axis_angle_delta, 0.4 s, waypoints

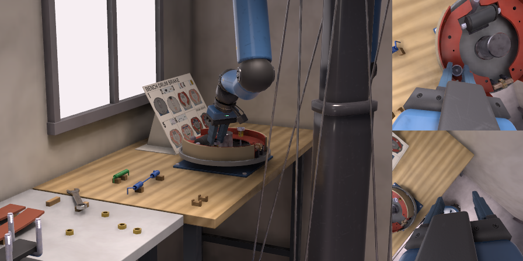R 427 -370 1093, 42 0 -91, 0 -100 0, 69. L 313 184 894, 38 5 -93, 11 -99 0, 26. Base. Camera -1552 1109 1412, 89 -40 -23, -42 -91 0

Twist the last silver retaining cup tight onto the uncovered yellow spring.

right position: 0.0 0.0 0.0
left position: -0.1 0.0 -0.1; rotation: 0.01 0.02 -1.00 17.3; gripper: 0.1
base: 0.0 0.1 0.0
